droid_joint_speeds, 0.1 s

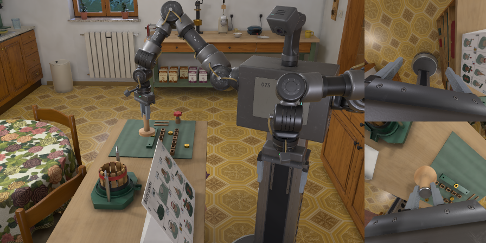R joints 18 136 -68 124 -34 17 119, 145 -632 250, 0 1 -100, -36 -93 -1, 27. L joints 117 12 -105 90 -82 27 166, 538 108 339, 0 1 -100, 0 -100 -1, 110. Torso joints 803. Base. Camera 1411 263 932, -79 -44 -42, -47 88 -2

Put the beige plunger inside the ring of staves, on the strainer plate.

[-0.49, -0.10, 0.90, -0.19, -0.18, 0.24, 0.47, 0.99, 0.00, 0.00, 0.00, -0.01, 0.00, 0.00, -0.01, 0.00, -0.002, 0.000, 0.000, 0.00]
